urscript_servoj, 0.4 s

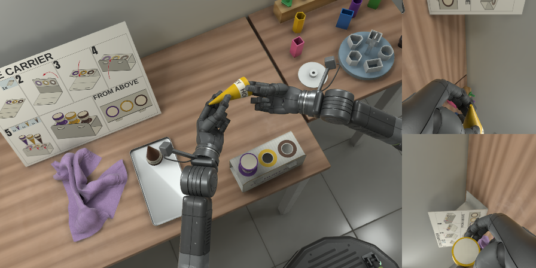R joints 62 3 -46 85 35 -46 162, 622 157 1114, 39 86 33, 57 6 -82, 44, tips 15 18 124, 24 77 125, 6 76 125, -10 40 63, -21 39 57. L joints 54 55 -36 99 84 -35 133, 621 220 1115, 50 -81 31, -62 -8 78, 19, tips 14 -28 124, 24 -61 125, 6 -64 126, -10 -43 56, -22 -42 51. Torso joints 263. Base. Camera 191 401 2067, 36 -9 -93, -41 -91 -7
servoj([1.0855, 0.0440, -0.7988, 1.4799, 0.6190, -0.7979, 2.8298]) # right
rq_move(139) # right
set_thumb([0.015, 0.018, 0.124]) # right
set_index([0.024, 0.077, 0.125]) # right
set_middle([0.006, 0.076, 0.125]) # right
set_ring([-0.010, 0.040, 0.063]) # right
set_little([-0.021, 0.039, 0.057]) # right
servoj([0.9433, 0.9550, -0.6352, 1.7250, 1.4635, -0.6113, 2.3205]) # left
rq_move(204) # left
set_thumb([0.014, -0.028, 0.124]) # left
set_index([0.024, -0.061, 0.125]) # left
set_middle([0.006, -0.064, 0.126]) # left
set_ring([-0.010, -0.043, 0.056]) # left
set_little([-0.022, -0.042, 0.051]) # left
set_torso([0.263])
set_base([0.000, 0.000, 0.0000])

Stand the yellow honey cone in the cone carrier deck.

rq_move(180) # right
set_thumb([0.015, 0.028, 0.122]) # right
set_index([0.024, 0.070, 0.124]) # right
set_middle([0.006, 0.068, 0.123]) # right
set_ring([-0.009, 0.040, 0.059]) # right
set_little([-0.021, 0.039, 0.054]) # right
servoj([0.9406, 0.9575, -0.6338, 1.7252, 1.4659, -0.6099, 2.3175]) # left
rq_move(188) # left
set_thumb([0.014, -0.025, 0.125]) # left
set_index([0.024, -0.064, 0.125]) # left
set_middle([0.006, -0.067, 0.126]) # left
set_ring([-0.010, -0.043, 0.055]) # left
set_little([-0.021, -0.042, 0.051]) # left
set_base([0.000, 0.000, -0.0002])
